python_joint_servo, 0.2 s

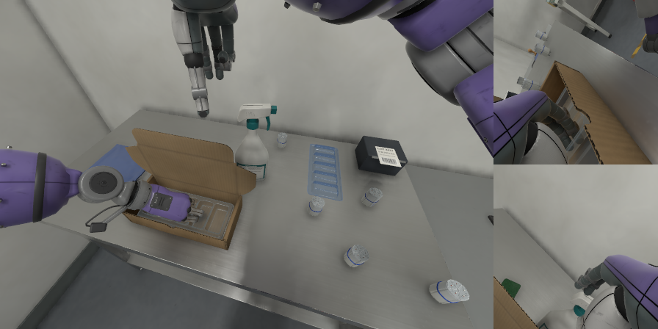R joints 129 10 -65 107 70 -115 87, 442 56 376, 0 0 -100, 100 0 0, 96, tips 15 -12 123, 24 105 124, 6 106 125, -10 40 76. L joints -55 117 46 115 124 -19 -101, 426 167 26, 42 -12 -90, 27 96 0, 48, tips 15 -8 124, 23 -71 125, 6 -71 125, -10 -43 55. Torso joints 415. Base. Head 0 47. Camera 172 0 496, 68 0 -73, 0 -100 0
right.servo_j([2.257, 0.178, -1.130, 1.864, 1.223, -2.008, 1.512])
right.gripper.move(0.096)
right.move_thumb(0.015, -0.012, 0.123)
right.move_index(0.024, 0.105, 0.124)
right.move_middle(0.006, 0.106, 0.125)
right.move_ring(-0.010, 0.040, 0.076)
left.servo_j([-0.957, 2.042, 0.799, 2.009, 2.171, -0.331, -1.766])
left.gripper.move(0.048)
left.move_thumb(0.015, -0.008, 0.124)
left.move_index(0.023, -0.071, 0.125)
left.move_middle(0.006, -0.071, 0.125)
left.move_ring(-0.010, -0.043, 0.055)
torso.move(0.415)
base.move(0.000, 0.000, 0.000)
head.move(0.001, 0.819)

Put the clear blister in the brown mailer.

right.move_ring(-0.010, 0.040, 0.067)
left.gripper.move(0.033)
left.move_thumb(0.015, -0.020, 0.123)
left.move_index(0.022, -0.065, 0.124)
left.move_middle(0.006, -0.066, 0.124)
left.move_ring(-0.010, -0.042, 0.056)
